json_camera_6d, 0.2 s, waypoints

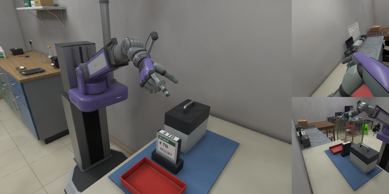R 80 -33 561, 80 60 0, -33 44 -84, 65, tips 15 -10 122, 16 103 119, 7 37 87, -9 31 79, -18 32 71. Camera 1431, 1 -91 -42
{"arm": {"position": [0.080, -0.033, 0.561], "rotation": [0.505, -0.666, -0.549, -0.332, 0.438, -0.836], "gripper": 0.065, "thumb": [0.015, -0.010, 0.122], "index": [0.016, 0.103, 0.119], "middle": [0.007, 0.037, 0.087], "ring": [-0.009, 0.031, 0.079], "little": [-0.018, 0.032, 0.071]}}

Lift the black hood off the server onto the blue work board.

{"arm": {"position": [0.105, -0.048, 0.610], "rotation": [0.602, -0.533, -0.595, -0.389, 0.455, -0.801], "gripper": 0.065, "thumb": [0.015, -0.010, 0.122], "index": [0.016, 0.103, 0.119], "middle": [0.007, 0.037, 0.086], "ring": [-0.009, 0.031, 0.078], "little": [-0.018, 0.032, 0.071]}}
